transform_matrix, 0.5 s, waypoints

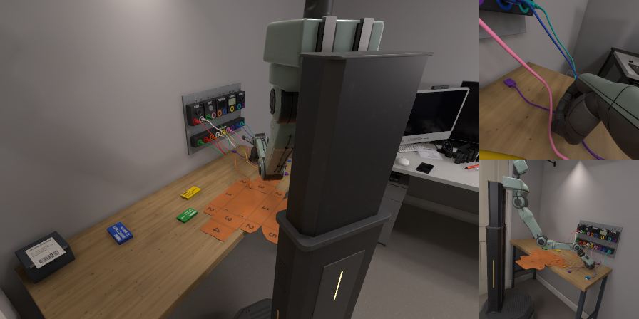R 786 -228 -2, 33 24 -91, 58 -82 0, 0, tips 23 45 128, 25 62 131, 8 53 90, -13 48 79. Base. Camera -448 383 689, 82 -35 -45, -39 -92 0
matrix: 0.746 0.577 0.332 0.786 0.525 -0.817 0.238 -0.228 0.409 -0.003 -0.913 -0.002; gripper: 0.000; thumb: 0.023 0.045 0.128; index: 0.025 0.062 0.131; middle: 0.008 0.053 0.090; ring: -0.013 0.048 0.079
base: 0.000 0.000 0.000

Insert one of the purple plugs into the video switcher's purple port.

matrix: 0.746 0.577 0.332 0.764 0.525 -0.817 0.238 -0.251 0.408 -0.003 -0.913 0.010; thumb: 0.024 0.057 0.123; index: 0.027 0.050 0.124; middle: 0.008 0.052 0.086; ring: -0.013 0.048 0.075
